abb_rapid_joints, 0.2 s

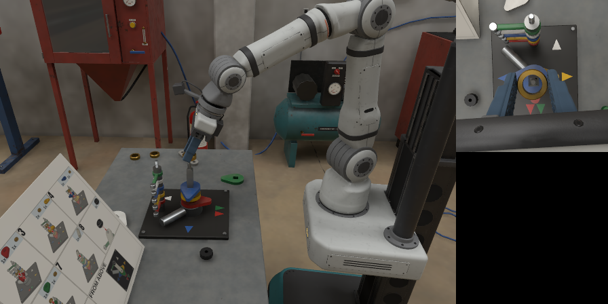R joints -26 0 114 -11 42 22, 509 188 1017, 42 7 -90, 17 -99 0, 35. Torso joints 366. Camera 314 931 1434, 11 -87 -48, -99 -13 1
MoveAbsJ [-25.9,0.4,113.8,-10.6,41.7,22.4], vmax, fine, tool0;
g_MoveTo 35.0;
Set_torso [366.3];

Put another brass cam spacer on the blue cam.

MoveAbsJ [-25.9,1.4,115.5,-11.2,39.1,23.1], vmax, fine, tool0;
g_MoveTo 25.0;
